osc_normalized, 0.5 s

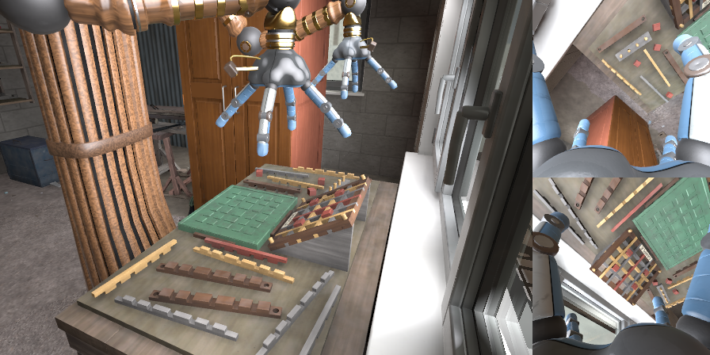R 640 -224 351, 0 0 -100, 0 100 0, 195, tips 0 -110 179, 146 0 157, 0 109 179, -146 0 157. L 741 317 387, 6 -3 -100, -8 -100 2, 195, tips 0 110 179, 146 0 158, 0 -110 179, -146 0 158. Base. Camera 845 -893 531, -31 87 -38, 94 33 -1

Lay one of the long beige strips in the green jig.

[0.000, 0.002, 0.000, 0.000, 0.000, 0.000, -1.00, 0.000, 0.000, 0.000, 0.000, 0.000, 0.000, 0.000, 0.000, 0.000, 0.000, 0.000, 0.000, -0.093, 0.167, -0.096, 0.030, 0.068, 0.028, -1.00, 0.000, 0.000, 0.000, 0.000, 0.000, 0.000, 0.000, 0.000, 0.000, 0.000, 0.000, 0.000, 0.000, 0.000, 0.000]
